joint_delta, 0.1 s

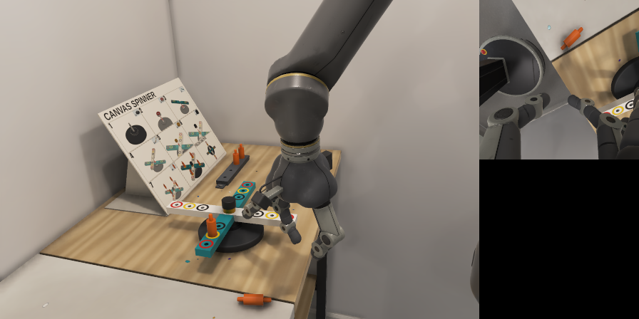R joints -17 18 15 130 -32 42 39, 416 174 100, 5 -12 -99, 100 -1 6, 31, tips 0 -28 176, 30 124 157, 0 26 178, -30 122 160. Torso joints 759. Base. Camera 8 607 508, 74 -55 -39, -61 -79 -6

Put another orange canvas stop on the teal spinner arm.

R492506521502447488393499t500500500i500500500m500500500r500504496 B500500500
